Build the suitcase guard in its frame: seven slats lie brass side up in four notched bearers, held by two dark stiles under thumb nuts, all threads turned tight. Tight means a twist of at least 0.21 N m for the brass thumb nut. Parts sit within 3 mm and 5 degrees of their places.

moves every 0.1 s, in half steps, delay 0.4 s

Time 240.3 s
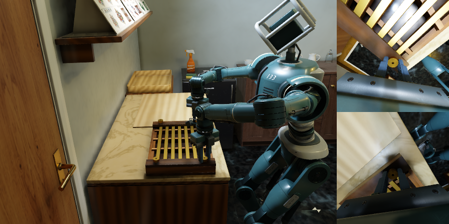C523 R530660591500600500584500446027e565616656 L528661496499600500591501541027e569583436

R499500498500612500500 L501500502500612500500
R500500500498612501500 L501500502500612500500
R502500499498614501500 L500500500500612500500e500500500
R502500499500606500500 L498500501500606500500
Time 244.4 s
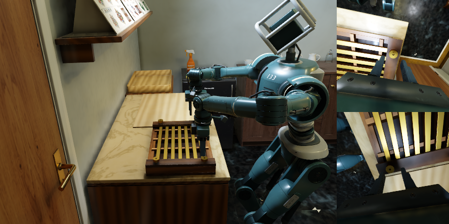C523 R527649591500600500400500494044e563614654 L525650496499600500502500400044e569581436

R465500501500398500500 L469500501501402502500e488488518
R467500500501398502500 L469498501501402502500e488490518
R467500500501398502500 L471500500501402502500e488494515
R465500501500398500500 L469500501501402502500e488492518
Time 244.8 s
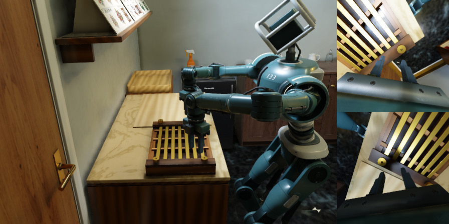C523 R519648591500600500431500427044e560611652 L519648496499600499568500427044e567579439

R465500501500398500500 L471502500500402500500
R464500500500398500500 L468500499500402500500
R464500500500398500500 L469500501500402500500
R465500501500398500500 L469500501501402502500e487492520
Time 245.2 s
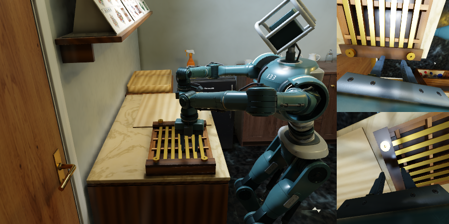C523 R513648591500600500490500400044e558609649 L513648496499600500598501482044e564577443

R467500500499398503500 L471500500501402502500e488488522
R467500500499400503500 L471498500501402502500
R465500501500398500500 L469500501500400500500
R464500500500398500500e489484479 L469500501500400500500
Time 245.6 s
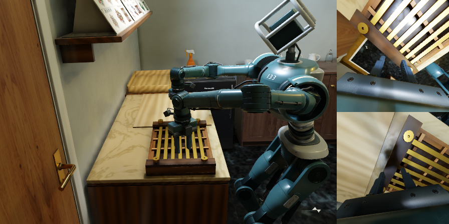C523 R504648591501600500568499427044e555607645 L506648496500600500580500560044e561576447

R467500500501398502500 L469500501500402500500
R467498500501398502500 L469500501500402500500e487512516
R467500500500398500500 L471500500500402500500e487512516
R464500500500398500500 L471500500500402500500e488502522
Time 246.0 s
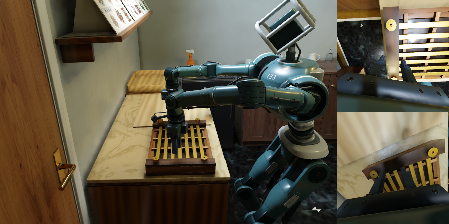C523 R497648592501600499600499493044e553606641 L499648496499600500519500598044e558574452

R465500501501398502500 L469500501499402503500e487496528
R465500501501398502500 L469500501499402503500e485508521
R465500501500398500500 L469498501500402500500e486516519
R471504500500414500500 L471500500500402500500e485512524
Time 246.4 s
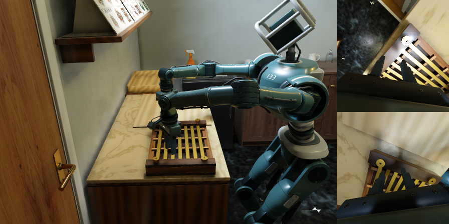C523 R489648592501600499578500563044e550603636 L493648496500600500449500586044e555576456

R480514499498440501500 L469502501500402500500e486506530
R488518500499466503500 L469500501501402502500e485508529
R494512502501484502500 L469500501501402502500e486518523
R498504501500494500500 L476506499500418500500
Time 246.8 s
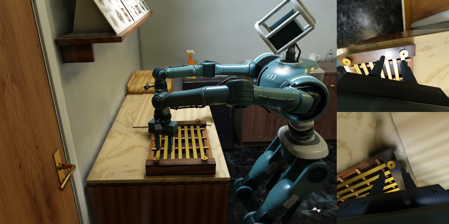C523 R482648592501600499515501599044e547601628 L486648497499600500405499530044e552577461

L483514499500444500500
L490518499500468500500
L496512501500486500500
hold
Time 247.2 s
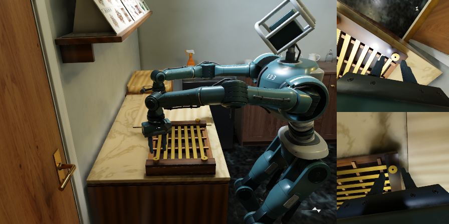C523 R480651592500600499492501600044e547601625 L480648497499600500408499460044e549579467

hold
L500500500500500500500
hold
hold
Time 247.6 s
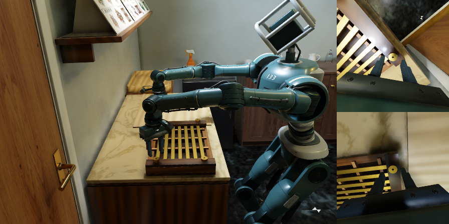C523 R480651592500600499492501600044e547602625 L478651497500600500419500441044e547582470

R500506500500492500492 L500506500500490500492
R500512500500486500500 L500512500500480500500
R500516500500482500500 L500514500500476500500
R502516499500480500500 L500514500501478502500
R502516499500480500500 L500514500501478502500
R501518502501482502497 L502516499500478500497
